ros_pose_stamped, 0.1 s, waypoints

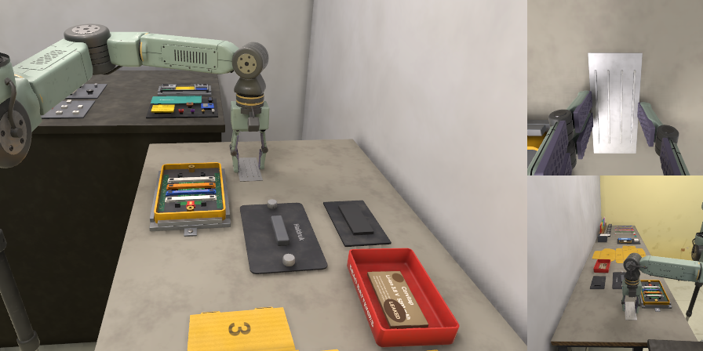R 673 250 20, 0 0 -100, 100 0 0, 50. Base. Camera 566 -630 459, 14 87 -47, 99 -14 3
pose: {position: {x: 0.6732, y: 0.2499, z: 0.0199}, orientation: {x: -0.709, y: -0.705, z: -0.001, w: 0.002}}
gripper: {position: 0.0501}
base: {forward: 0.0000, left: 0.0000, turn_left: 0.000}

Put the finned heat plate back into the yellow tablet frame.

pose: {position: {x: 0.6732, y: 0.2497, z: 0.0155}, orientation: {x: -0.709, y: -0.705, z: -0.001, w: 0.001}}
base: {forward: 0.0000, left: -0.0001, turn_left: 0.000}
